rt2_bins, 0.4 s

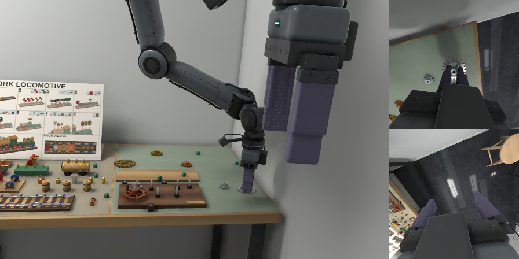R 303 -437 414, 0 0 -100, 0 -100 0, 94. L 409 216 57, 0 0 -100, -29 -96 0, 17. Base. Camera 192 -791 514, 4 96 -28, 100 -2 7

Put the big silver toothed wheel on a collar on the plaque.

0 128 128 128 128 128 128 0 62 131 153 128 128 132 255 128 128 128
